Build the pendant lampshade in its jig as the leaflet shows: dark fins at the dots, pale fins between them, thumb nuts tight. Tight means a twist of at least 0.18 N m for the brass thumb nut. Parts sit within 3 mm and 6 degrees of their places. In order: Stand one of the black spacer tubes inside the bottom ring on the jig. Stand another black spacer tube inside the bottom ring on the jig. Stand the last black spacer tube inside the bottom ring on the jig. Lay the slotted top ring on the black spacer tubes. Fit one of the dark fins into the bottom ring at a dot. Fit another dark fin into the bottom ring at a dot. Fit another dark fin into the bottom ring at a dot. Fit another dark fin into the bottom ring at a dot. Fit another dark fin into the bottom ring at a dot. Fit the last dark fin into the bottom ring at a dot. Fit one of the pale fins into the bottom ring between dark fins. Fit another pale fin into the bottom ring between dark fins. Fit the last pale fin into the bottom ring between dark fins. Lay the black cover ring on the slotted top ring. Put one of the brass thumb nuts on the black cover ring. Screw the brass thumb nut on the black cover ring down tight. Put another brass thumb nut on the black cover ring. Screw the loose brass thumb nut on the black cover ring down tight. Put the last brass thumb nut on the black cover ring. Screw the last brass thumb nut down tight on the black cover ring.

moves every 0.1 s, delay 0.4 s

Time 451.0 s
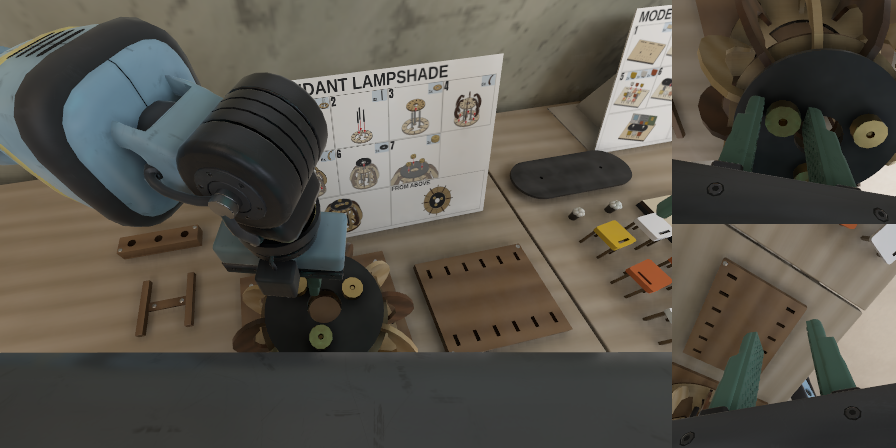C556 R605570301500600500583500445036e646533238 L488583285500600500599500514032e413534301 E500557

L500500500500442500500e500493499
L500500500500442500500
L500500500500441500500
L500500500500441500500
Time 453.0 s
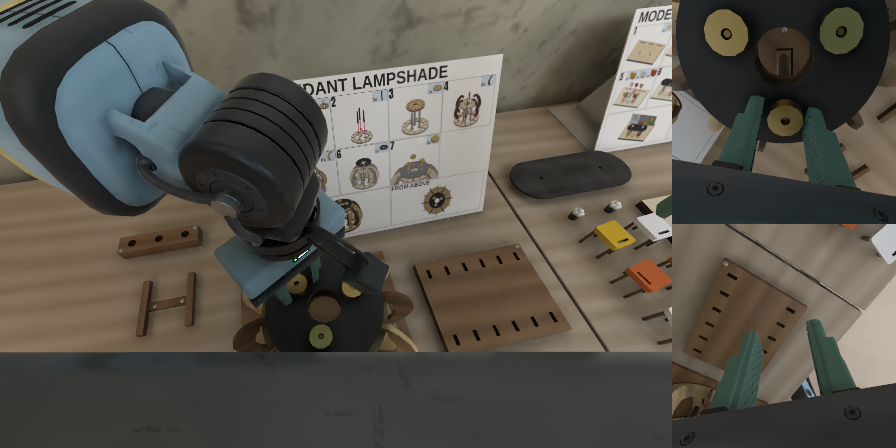C556 R605571301500600500583500445036e646533238 L488583285500600500427500431032e413524300 E500557

L500499500500546499500e500503500
L500499500500557499500
L500499500500558499500
L500499500500558499500
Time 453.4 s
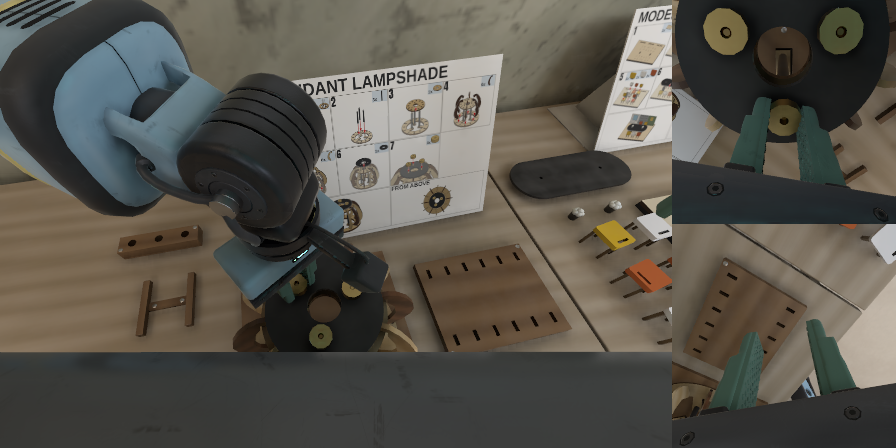C556 R605571301500600500583500445036e646533238 L488583285500600500425500434022e413525300 E500557

L500499500500558499500
L500499500500559499500e499504500
L500499500500559499500
L500499500499558499500
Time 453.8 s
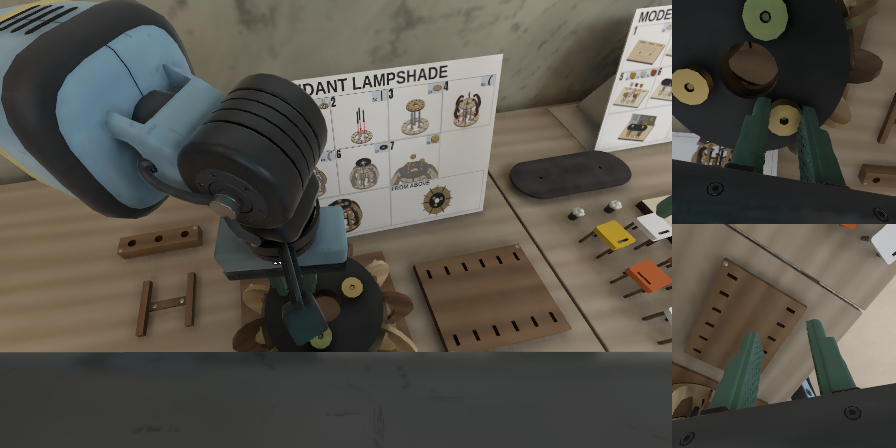C556 R605571301500600500583500445036e646533238 L488583285500600500401500512022e413528300 E500557

L500499500499556499500
L500499500499556499500e499504500
L500499500499557499500
L500499500499557499500
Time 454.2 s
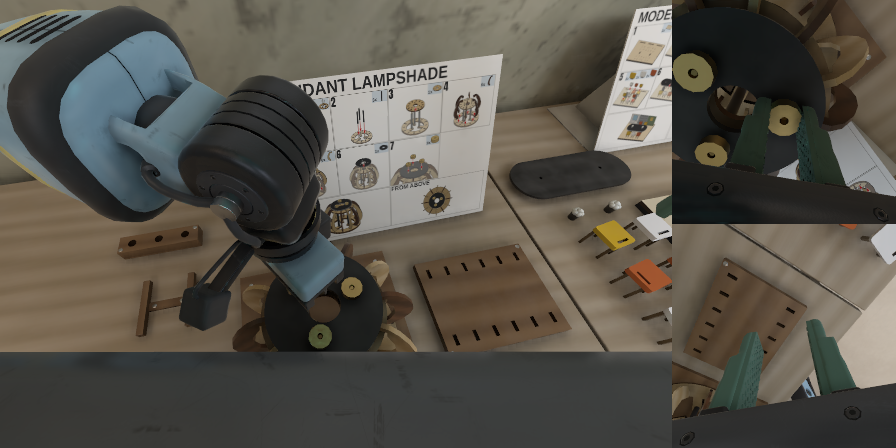C556 R605571301500600500583500445036e646533238 L488584285500600501447499585022e413530301 E500557

L500499500499556499500
L500499500500555499500e500503500
L500499500500556499500
L500499500500556499500
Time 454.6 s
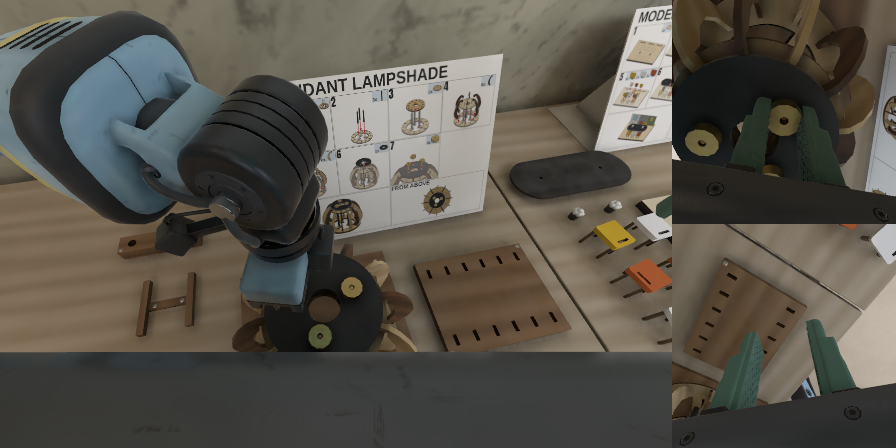C556 R605571301500600500583500445036e646533238 L488583285500600500530500595022e413533301 E500557

L501499500500557499500
L501499500500556499500e500502500
L501499500500556499500
L501499500499556499500
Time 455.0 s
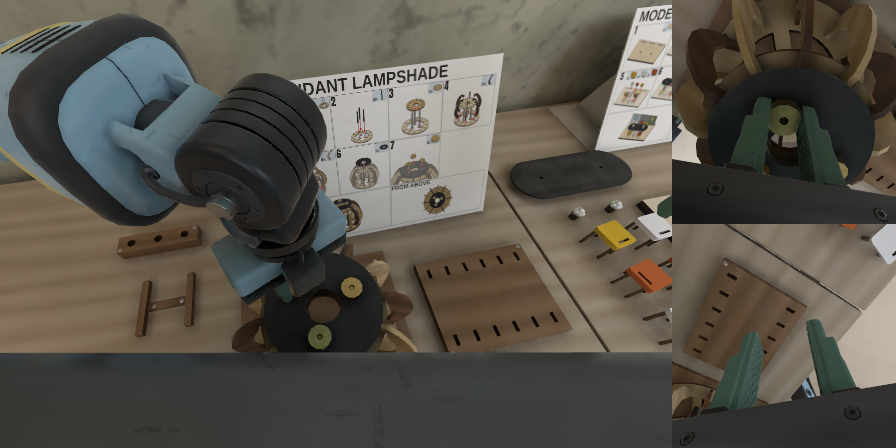C556 R605570301500600500583500445036e646533238 L488583285500600500591500540022e413534301 E500557

L501499500499556499500
L500499500500556499500e501502499
L500499500500556499500
L501499500500549499510
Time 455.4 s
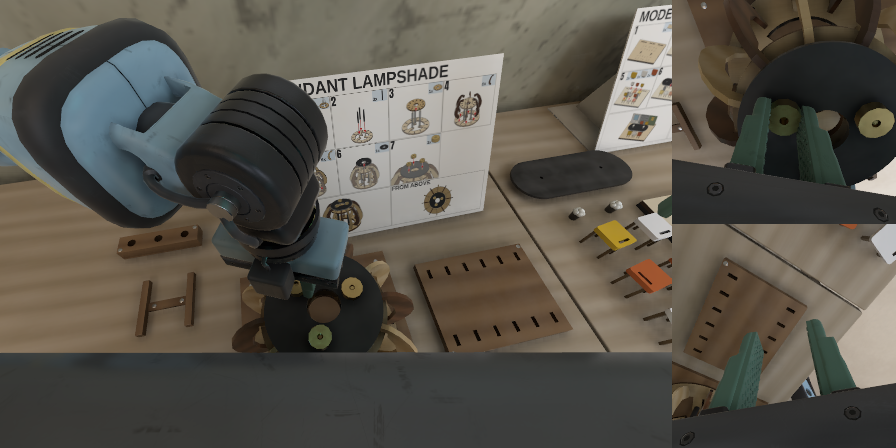C556 R605570301500600500583500445036e646533238 L488583285500600500591500457022e414536301 E500557

L501499500500528499500
hold
L499501500499501500500
L499501500499493500500
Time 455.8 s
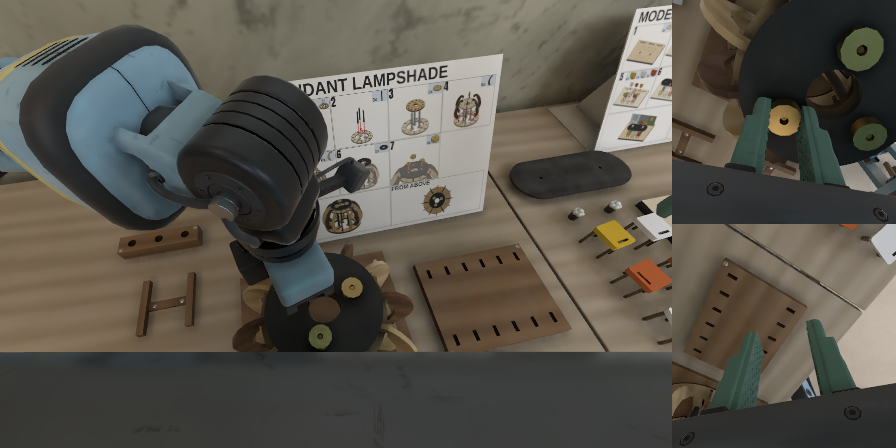C556 R605571301500600500583500445036e646533238 L488584285500600500529501404022e414538301 E500557

L500500500500470500500
L500500500500450501500e501494500
L500500500500443501500
L500500500500442501500
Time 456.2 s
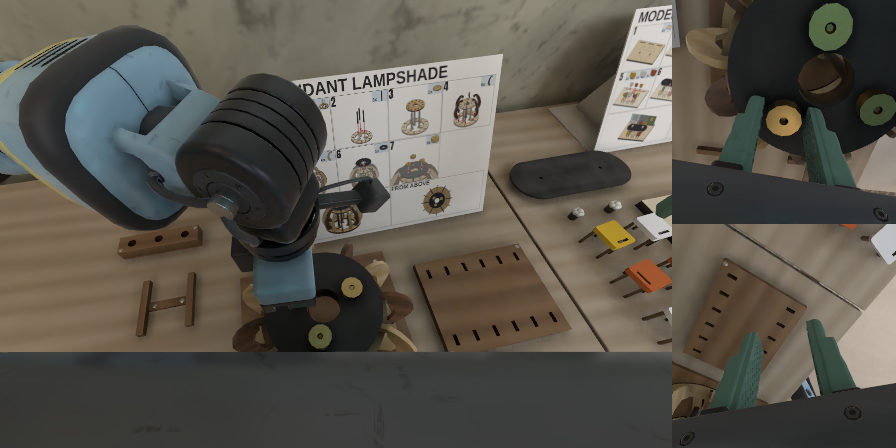C556 R605571301500600500583500445036e646533238 L488583285500600500515500401032e413539301 E500557

L500500500500442500500
L500500500500441500500e500493499
L500500500500442501500
L500499500500441501500
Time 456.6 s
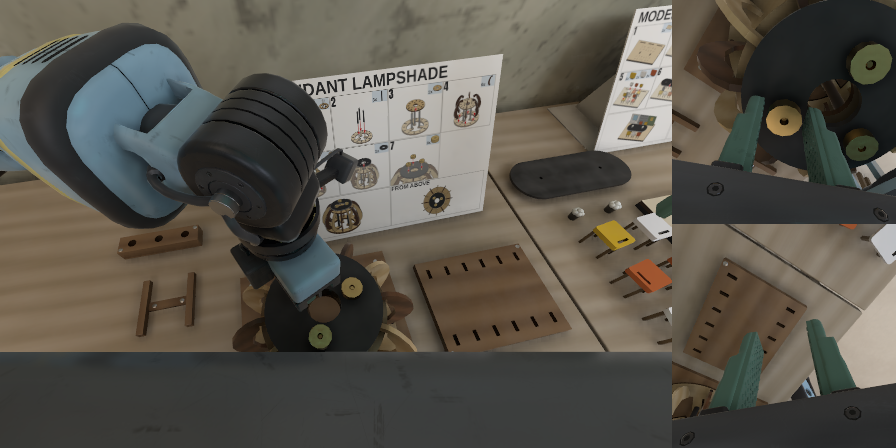C556 R605571301500600500583500445036e646533238 L488583285500600500577500436032e413537301 E500557

L500500500500442500500
L500500500500442500500e498495500
L500500500500442501500
L500500500500442501500
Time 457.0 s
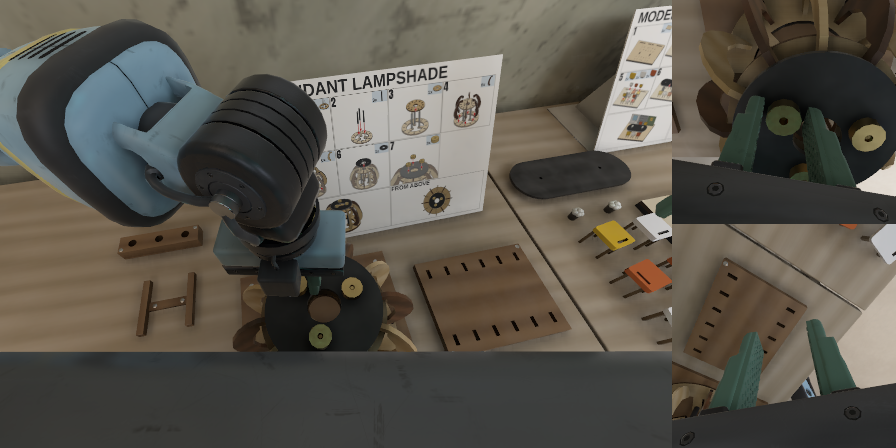C556 R605571301500600500583500445036e646533238 L488584285500600500598500520032e413535301 E500557

L500499500501442500500e499493499
L500500500500441500500
L500500500500442501500
L500500500500442501500e500494500
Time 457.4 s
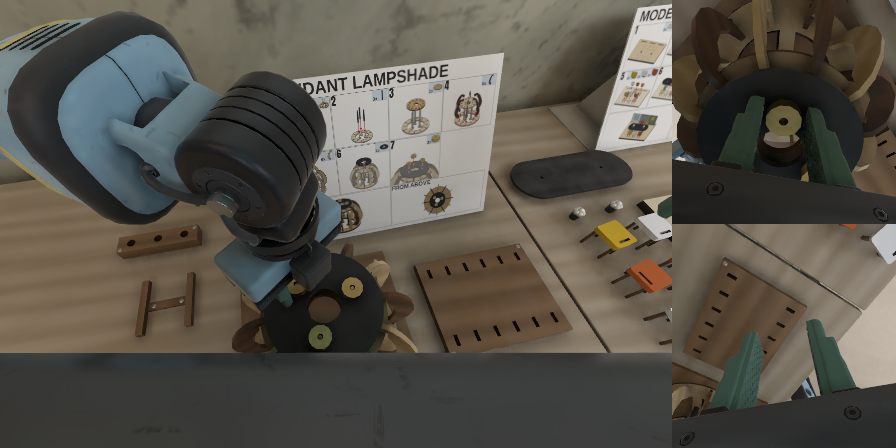C556 R605570301500600500583500445036e646533238 L488583285500600500546500589032e413532301 E500557

L500500500500442500500
L500500500500441500500
L500500500500441501500e500490499
L500500500500441501500
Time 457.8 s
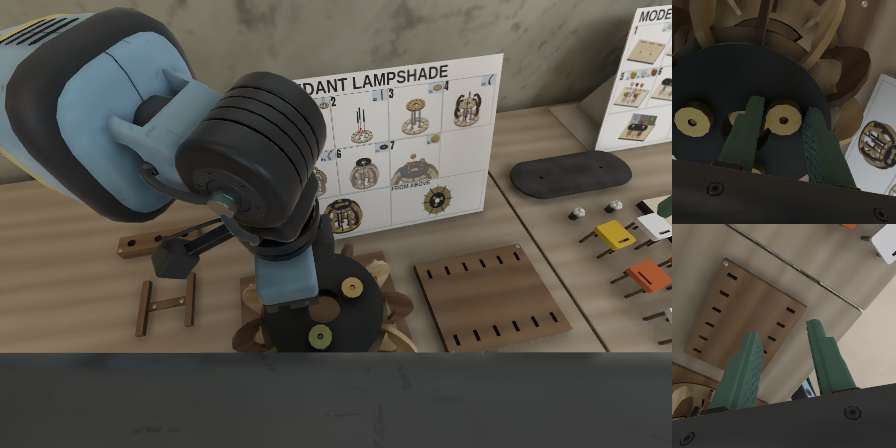C556 R605570301500600500583500445036e646533238 L488583285500600500461500592032e413530301 E500557

L500500500500441501500
L500501500500442500500
L500500500500442500500
L500499500500449501500e500490499
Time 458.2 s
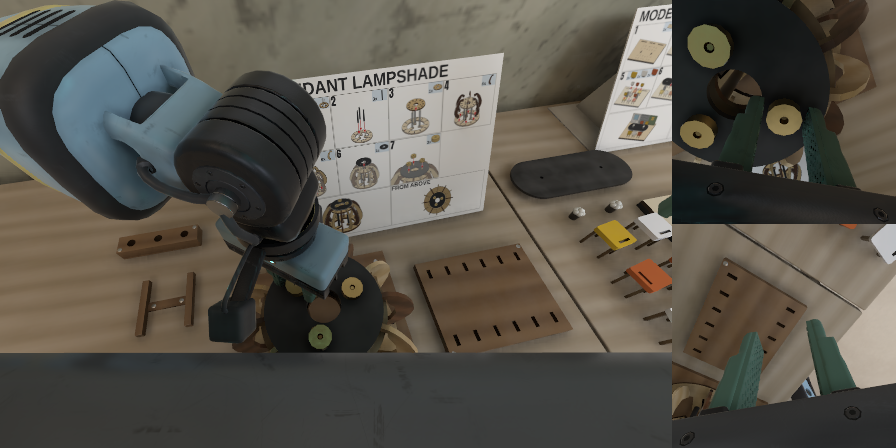C556 R605570301500600500583500445036e646533238 L488583285500600500404500526032e413527300 E500557

L500499500500471501500
L500500500
hold
hold
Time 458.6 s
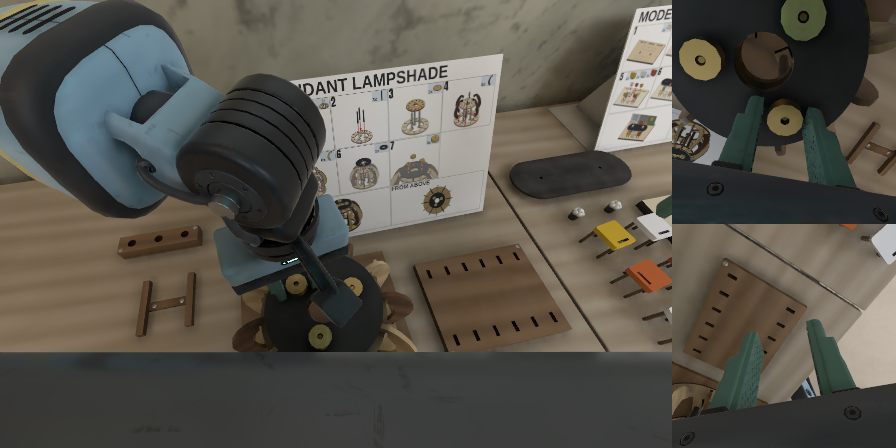C556 R605571301500600500583500445036e646533238 L488583285500600500418500443032e413524300 E500557

L500500500500500500468
L500500500500505500500
L500500500500525499500
L500500500500547499500
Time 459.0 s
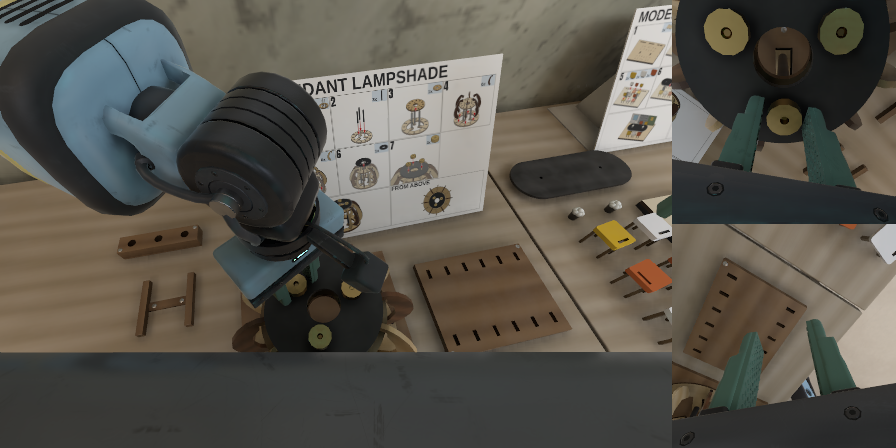C556 R605571301500600500583500445036e646533238 L488583285500600500428500431032e413523300 E500557

L500500500500556499500
L500500500500558499500
L500500500500559499500e501504500
L500500500500559499500
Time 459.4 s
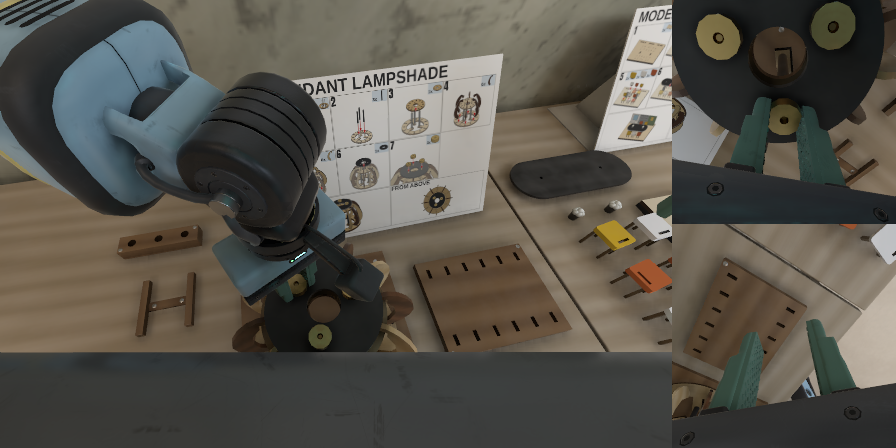C556 R605571301500600500583500445036e646533238 L488583285500600500412500452022e413525300 E500557

L500500500500559499500
L500500500500558499500
L500500500499558499500
L500500500499558499500e499504500
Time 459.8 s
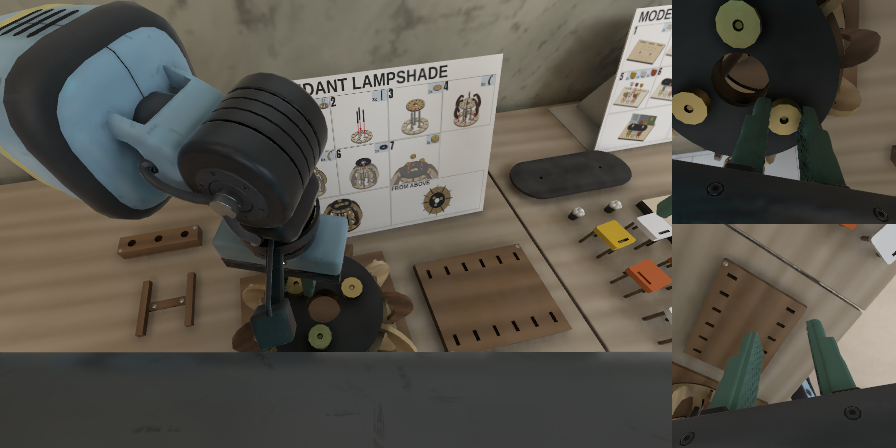C556 R605571301500600500583500445036e646533238 L488584285499600500407499538022e413528301 E500557

L500500500499558499500
L500500500499559499500
L500500500499559499500
L500500500499558499500e498504500
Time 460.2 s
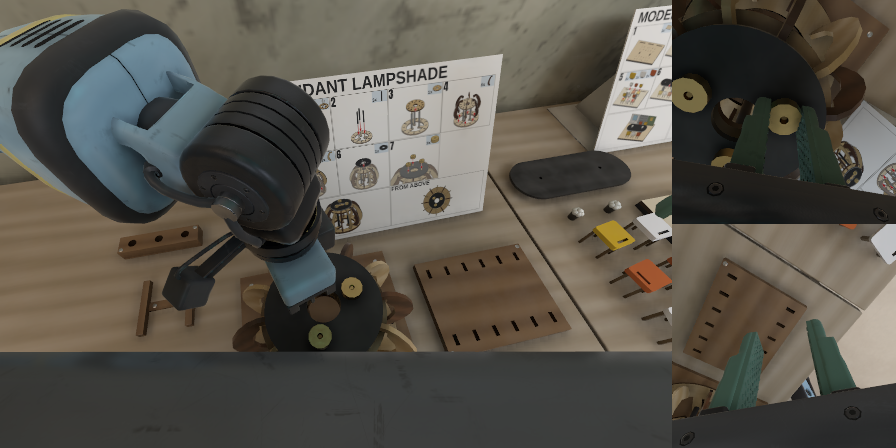C556 R605571301500600500583500445036e646533238 L488584285499600501470499596022e413531301 E500557

L500500500499559499500
L500500500499559499500
L500500500499558499500
L500500500500558499500e499504500
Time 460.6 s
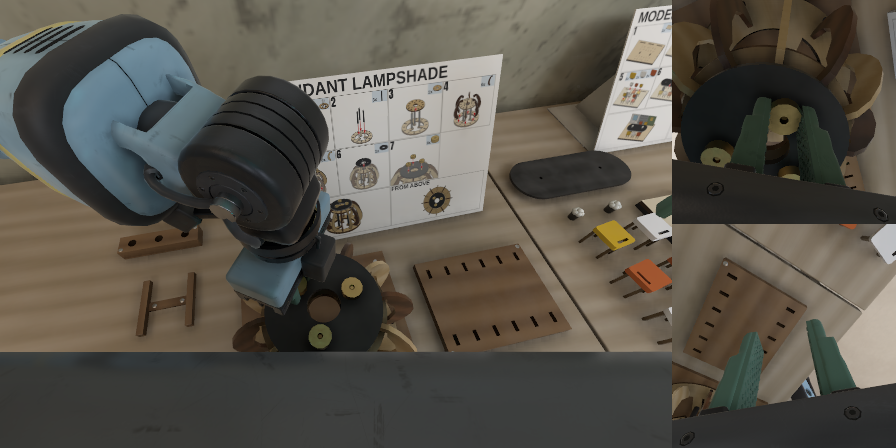C556 R605571301500600500583500445036e646533238 L488584285500600501556500583022e413533301 E500557

L500500501500558499500
L500500501500559499500
L500500500500558499500
L500500500500558499500e499502500
